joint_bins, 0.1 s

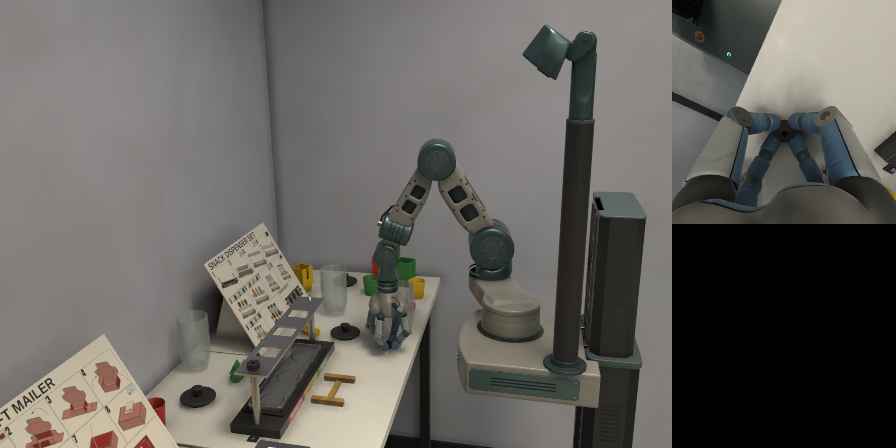R joints 69 -76 24 136 0 20 22, 390 -119 20, 0 0 -100, 97 -24 0, 22, tips 0 -20 157, 21 0 157, 0 21 157, -20 0 157. Torso joints 583. Base. Camera 28 1516 851, 28 -92 -28, -96 -28 -4

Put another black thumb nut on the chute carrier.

128 128 122 129 128 134 126 11 128 128 128 128 128 128 128 128 128 128 128 128 128 128 128 128
